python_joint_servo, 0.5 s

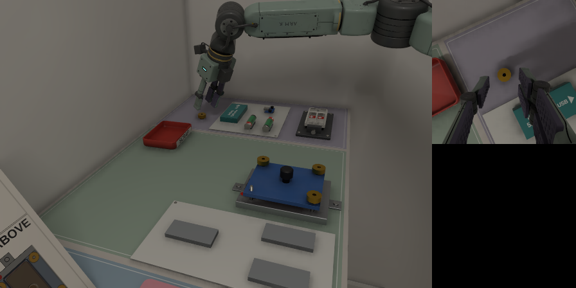R joints 54 101 -98 59 -93 70 44, 905 -338 880, 34 -25 -91, -60 -80 0, 42. Torso joints 618. Camera 709 532 1204, 17 -87 -46, -98 -18 -3
arm.servo_j([0.949, 1.768, -1.715, 1.035, -1.621, 1.227, 0.764])
arm.gripper.move(0.042)
torso.move(0.618)

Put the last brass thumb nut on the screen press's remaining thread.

arm.servo_j([0.908, 1.713, -1.737, 0.949, -1.641, 1.184, 0.727])
